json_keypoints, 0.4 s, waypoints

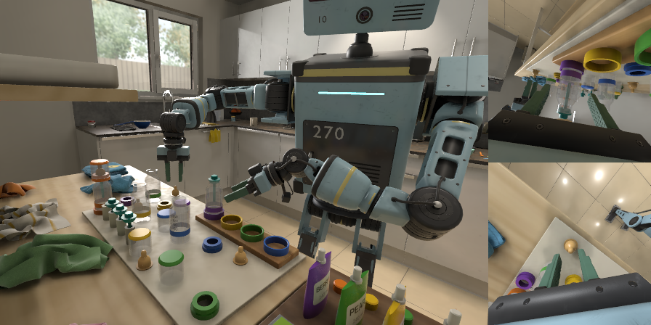R 252 -558 76, 1 -1 -100, -60 80 -1, 33. L 313 -257 104, 29 -81 -51, 95 33 1, 72. Base. Camera 907 128 380, -83 -49 -25, -51 86 3
{"right": {"points": [250.9, -557.7, 195.6, 267.3, -579.5, 75.8, 236.0, -537.2, 75.4]}, "left": {"points": [278.6, -159.7, 165.1, 356.4, -242.1, 104.5, 269.5, -272.1, 103.3]}, "base": [0.0, 0.0, 0.000]}

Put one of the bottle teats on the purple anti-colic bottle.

{"right": {"points": [251.1, -553.8, 152.8, 266.4, -573.6, 33.0, 237.4, -535.2, 32.6]}, "left": {"points": [278.5, -159.8, 165.0, 356.4, -242.2, 104.4, 269.4, -272.2, 103.3]}, "base": [0.1, 0.0, 0.000]}
